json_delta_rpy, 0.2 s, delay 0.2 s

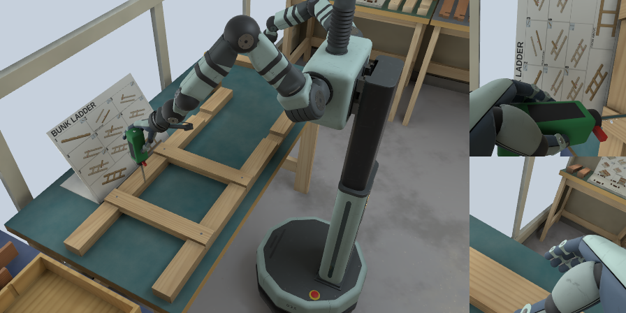R 565 -561 85, 49 1 -87, 1 -100 0, 70, tips 13 -2 105, 17 81 106, 3 80 106, -11 82 102. L 508 457 257, 21 43 -88, -93 36 -5, 36, tips 10 -20 104, 21 -69 106, 4 -69 107, -12 -93 101. Base. Camera -202 1199 1102, 34 -66 -67, -89 -45 0

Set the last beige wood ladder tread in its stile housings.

{"right": {"position": {"x": -0.9, "y": 4.4, "z": -23.7}, "rotation": {"roll": 0.0, "pitch": -0.5, "yaw": 0.0}}, "left": {"grip": 0.26}}
